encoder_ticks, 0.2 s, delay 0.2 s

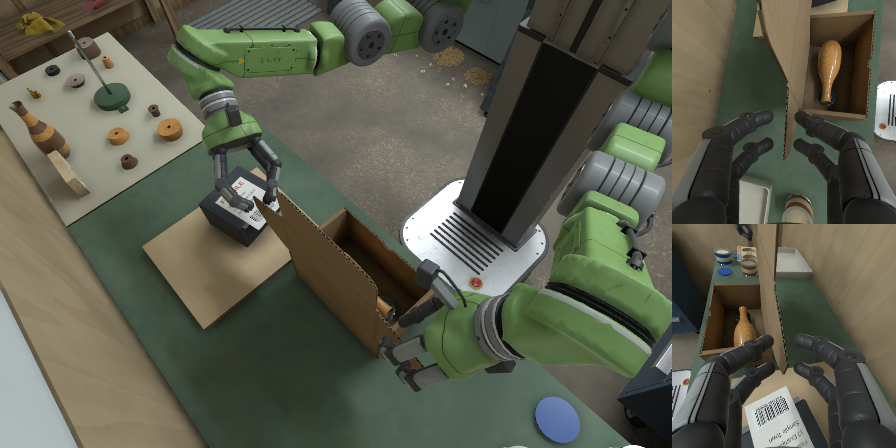R joints 14 33 56 21 98 -121 49, 690 -130 1049, 25 79 -56, 97 -20 15, 22, tips 18 -18 146, 18 20 146, -18 19 146, -18 -19 147. L joints 12 45 43 40 93 -150 70, 688 204 1079, 26 -43 -87, -97 -12 -23, 23, tips 18 19 146, 18 -20 146, -18 -20 146, -18 20 146. Torso joints 646. Base. Camera 828 266 1610, -31 -41 -86, -75 66 -5
2203,2420,2685,2286,3163,675,2608,22,18,-18,146,18,20,146,-18,19,146,-18,-19,147,2183,2556,2533,2508,3102,341,2844,23,18,19,146,18,-20,146,-18,-20,146,-18,20,146,646,0,0,2048

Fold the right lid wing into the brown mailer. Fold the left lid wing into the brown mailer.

2180,2385,2680,2330,3137,706,2610,8,18,-10,146,18,13,146,-18,11,146,-18,-11,147,2170,2514,2555,2509,3053,392,2802,10,18,12,146,18,-14,146,-18,-14,146,-18,13,146,645,0,0,2048
